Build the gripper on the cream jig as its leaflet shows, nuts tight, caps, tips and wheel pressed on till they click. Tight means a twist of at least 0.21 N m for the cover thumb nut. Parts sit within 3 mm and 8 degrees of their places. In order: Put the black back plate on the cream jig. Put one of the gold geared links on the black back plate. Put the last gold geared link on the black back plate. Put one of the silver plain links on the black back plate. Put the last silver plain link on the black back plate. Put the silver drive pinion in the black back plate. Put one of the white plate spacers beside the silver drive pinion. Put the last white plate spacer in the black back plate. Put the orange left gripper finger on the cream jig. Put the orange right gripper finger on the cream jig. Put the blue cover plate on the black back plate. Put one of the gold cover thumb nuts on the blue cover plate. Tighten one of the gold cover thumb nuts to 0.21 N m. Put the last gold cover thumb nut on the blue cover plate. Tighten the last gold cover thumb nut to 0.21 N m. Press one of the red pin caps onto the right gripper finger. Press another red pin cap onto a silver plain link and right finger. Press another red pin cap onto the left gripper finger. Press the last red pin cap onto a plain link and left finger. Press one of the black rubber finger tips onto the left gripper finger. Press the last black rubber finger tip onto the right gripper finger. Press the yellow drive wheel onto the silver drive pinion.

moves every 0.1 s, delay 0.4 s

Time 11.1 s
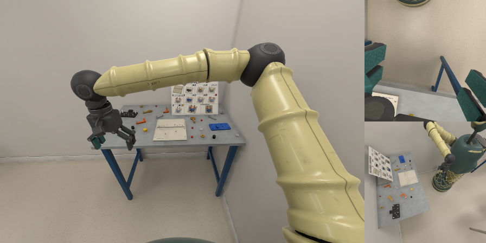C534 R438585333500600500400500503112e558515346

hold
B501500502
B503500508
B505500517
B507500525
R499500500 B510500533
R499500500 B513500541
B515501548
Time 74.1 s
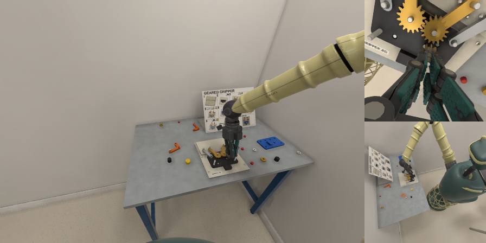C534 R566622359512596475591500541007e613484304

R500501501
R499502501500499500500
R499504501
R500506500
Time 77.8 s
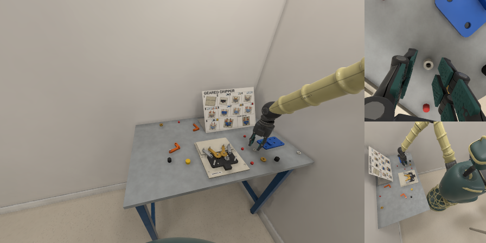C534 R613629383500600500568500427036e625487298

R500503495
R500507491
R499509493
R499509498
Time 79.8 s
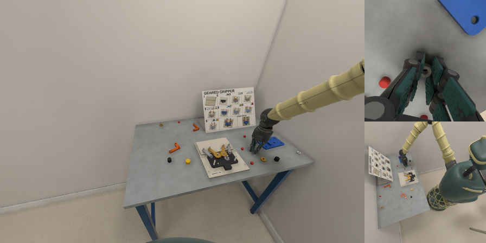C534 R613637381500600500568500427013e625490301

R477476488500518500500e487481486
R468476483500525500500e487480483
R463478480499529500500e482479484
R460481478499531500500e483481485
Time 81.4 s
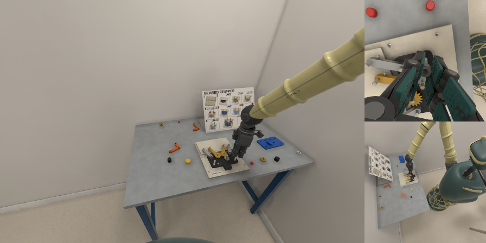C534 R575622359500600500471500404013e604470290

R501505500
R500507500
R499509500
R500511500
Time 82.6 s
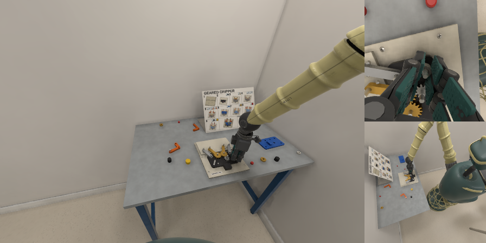C534 R575631360500600500471500404013e602474297

R500500500
hold
hold
R499498500
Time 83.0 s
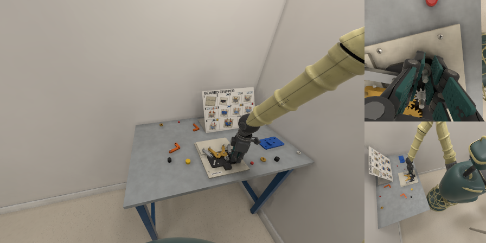C534 R575633360500600500471500404013e601475299

R500490500
R500481500
R500477499
R501477500
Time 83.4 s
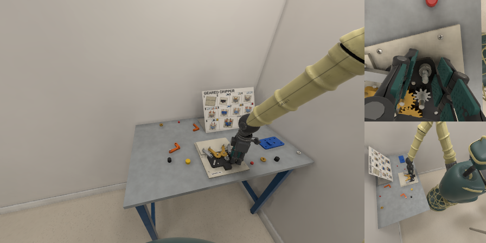C534 R575633360500600500471500404034e602475299

R508478502500503500500
R518480503500506500500
R533486504500510500500
R545492507500513500500
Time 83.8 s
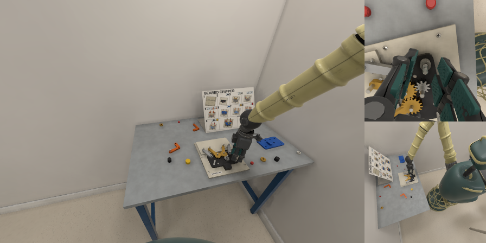C534 R575626360500600500471500404034e604472293

R552499509501515499500
R554504509501517499500
R554505508501517498500
R554506509502516498500
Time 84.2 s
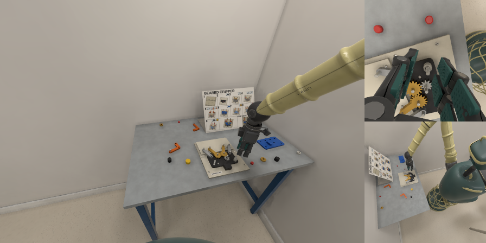C534 R584618361500600501463501407034e609470285

R554506509502516498500
R554506509501517498500
R554507509501517497500
R554508509501516497500e506509511
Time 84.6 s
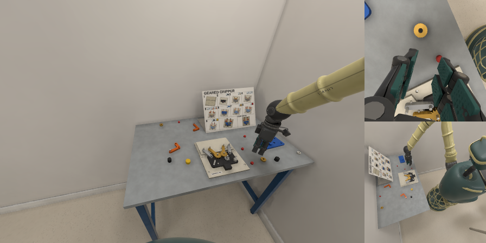C534 R607618365501600502441502419034e617473282

R554508509501516498500e509511511
R554508509501517498500
R554510508501516498500
R553510509500516499500
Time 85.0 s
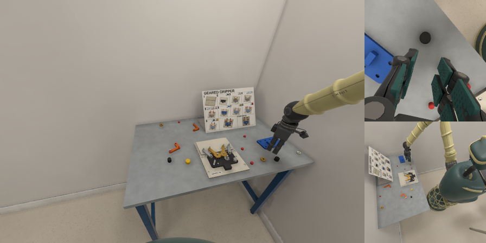C534 R631621369503600503423504436034e622477284

R548509508500514499500
R541508507500512499500
R529506505500509499500e514515503
R518503503501506499500e516512497
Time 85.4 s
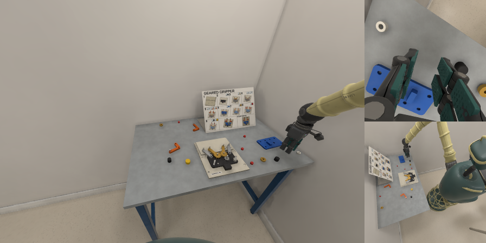C534 R654625373506600503410506457034e628483288

R509501501501503499500e510506496
hold
hold
hold
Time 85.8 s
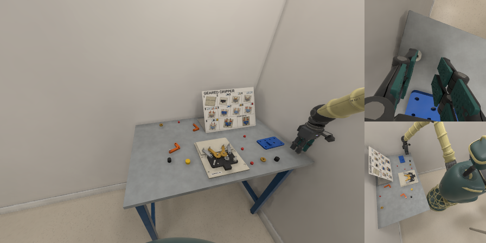C534 R672628376506600501404506474034e635491291

hold
hold
R502507499500500500492
R505514497
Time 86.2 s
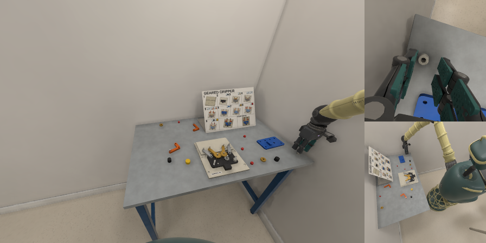C534 R675629376507600502403507477034e638493290

R505516497
R502513499
R499508500
R498504500
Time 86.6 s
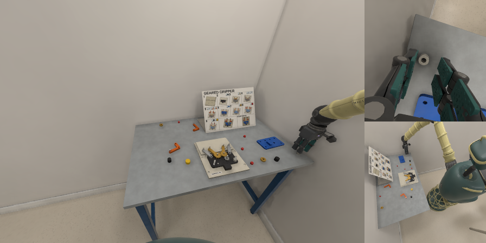C534 R675630376507600502403507477032e639494291

R499502500
hold
hold
hold
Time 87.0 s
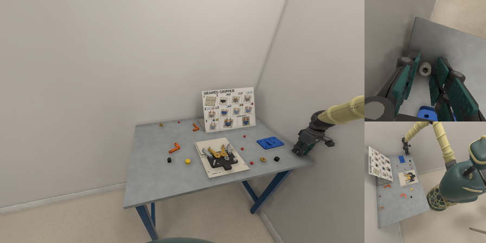C534 R677636376507600502403507477026e640497293

R499500500500500500474
hold
hold
R500499499
R499496499
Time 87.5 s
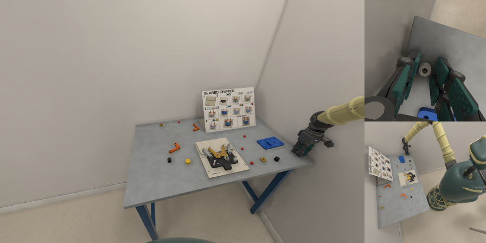C534 R677637376507600502403507477026e640497293

R499490500
R497486500
R493484500
R487486499500496500500
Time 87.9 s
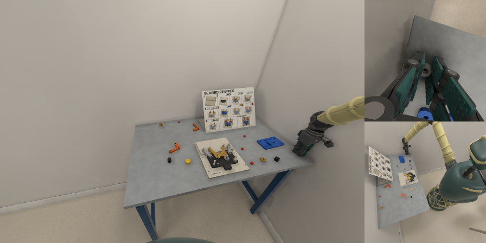C534 R677637376507600502403507477013e640497293

R478491497500488500500
R468495495500479500500
R459495493500471500500
R452494491500467500500
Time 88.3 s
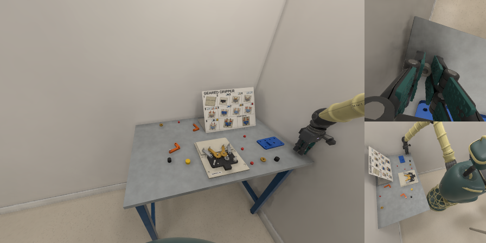C534 R675632376507600502403507477013e639494291

R449494490500465500500
R448494491500464501500
R448494491499465501500
R449494491500465501500
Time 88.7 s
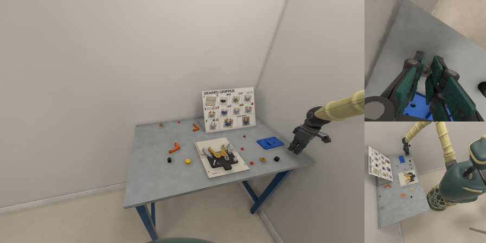C534 R662629373506600504414507449013e638490286

R449494492500464501500
R449494491500464501500
R449494491500465500500
R449494492500465500500
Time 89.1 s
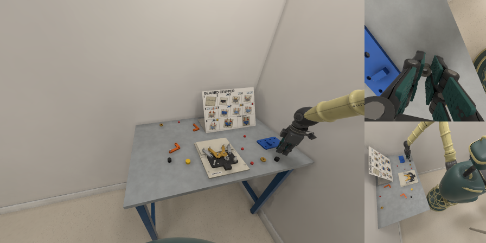C534 R640627369504600506452507413013e639486279

R448494492500465501500
R449495491500465501500
R450495491500465501500
R449495492499464501500
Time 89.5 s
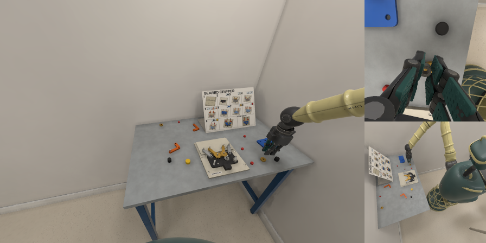C534 R618624365500600507504507400013e641487275

R448495492499464501500
R448497492500465501500
R449499492500465501500
R449500492500465501500
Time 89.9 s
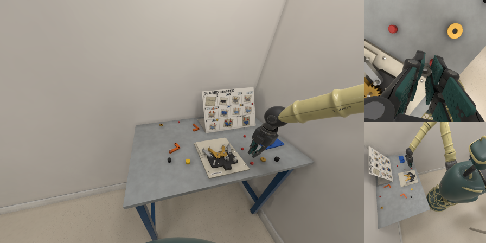C534 R595622361497600506555507417013e643489276

R448502492500464501500
R451503492500466501500
R456503493499470501500
R465502494499477501500
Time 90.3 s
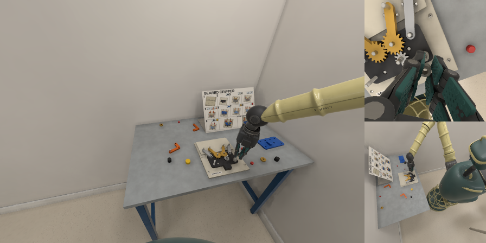C534 R573621357495600503590506457013e641492284

R475501496500484501500
R486501498500491501500
R495501499500496501500
hold
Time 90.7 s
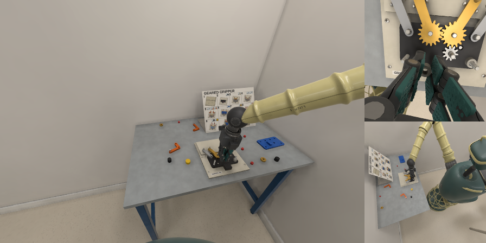C534 R552622353494600500600506507013e635494296

hold
R499500500
hold
hold
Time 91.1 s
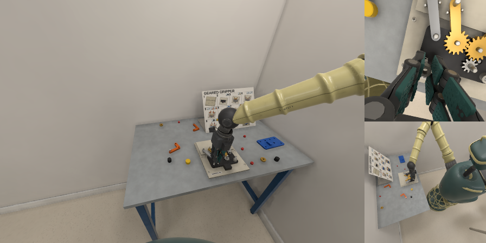C534 R545622352493600499597507523013e633495300

hold
hold
R499502500
R499504500
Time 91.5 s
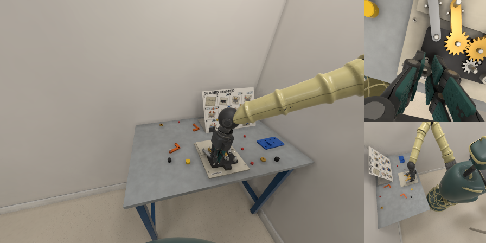C534 R545622352493600499597507523013e633496301

R499506500
R499507500
R500509500
R500511500
R500512500
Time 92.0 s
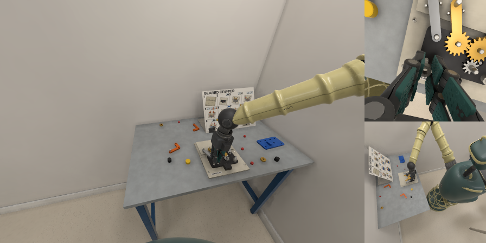C534 R545623352493600499597507523013e632496301

R500512501
R500512501
R500512500
R500507500
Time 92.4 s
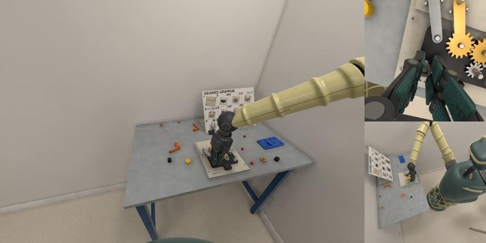C534 R545627352493600498597507523013e631497304

R500502500
hold
hold
R500500500500500500525
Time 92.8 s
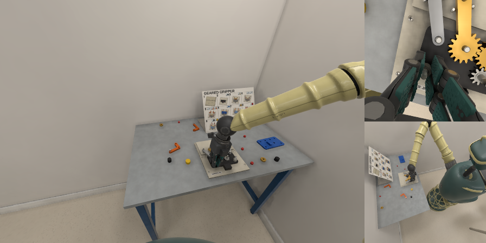C534 R545632352493600498597507523013e630499307

hold
hold
hold
hold
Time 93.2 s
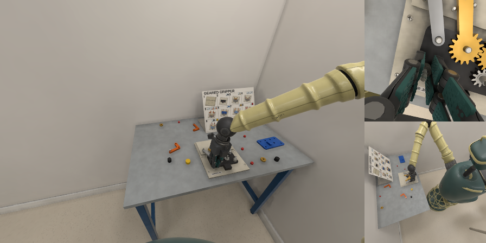C534 R545633352493600499597507523013e630499307

hold
R499495500
R499486500
R500479500
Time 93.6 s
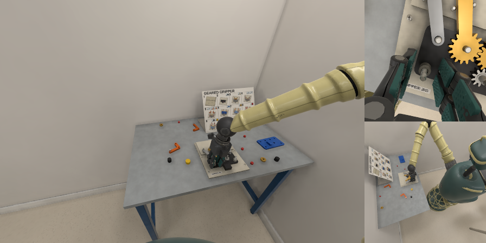C534 R545633352493600499597507523038e630499307

R500477500
R499478504
R496479510
R492483522500498499500
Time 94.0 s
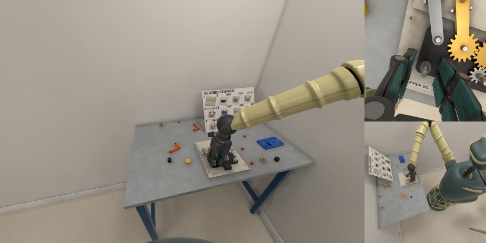C534 R545629352493600499597507523038e630498305

R488488535500497498500
R485495543500497497500e474501526
R484500547501497496500e468502530
R484503548502496496500e467505531
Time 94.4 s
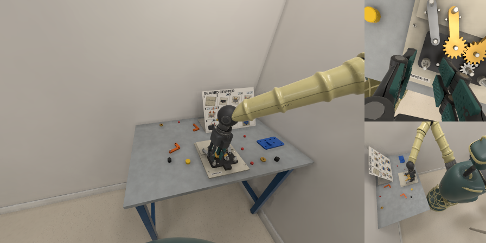C534 R544619356493600499597507524038e632496301

R484504548502496495500
R485505548502496495500
R486506548503496495500
R487507548503497495500
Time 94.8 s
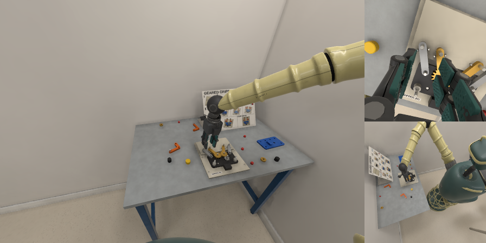C534 R538618375498600499596502529038e622496311

R488507549503497495500
R490508549502496496500
R492508549502496497500
R494509550502496498500
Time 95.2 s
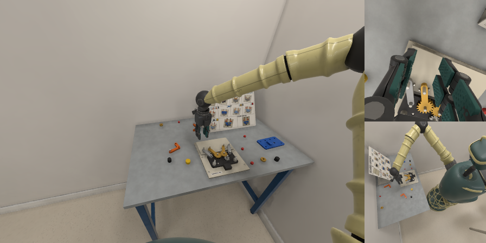C534 R531620396506600501594494534038e607500324

R495510550502496499500
R496511547502497500500e480524520
R498510541502497500500
R499507532
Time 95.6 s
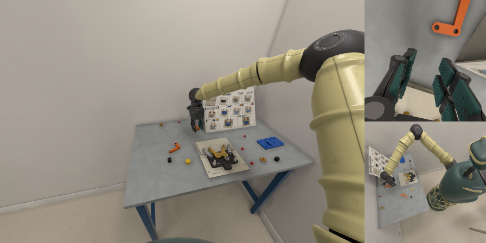C534 R526623417511599503591489539038e595509336

R500506523501499500500
R500504513501499500500
R500501505
hold
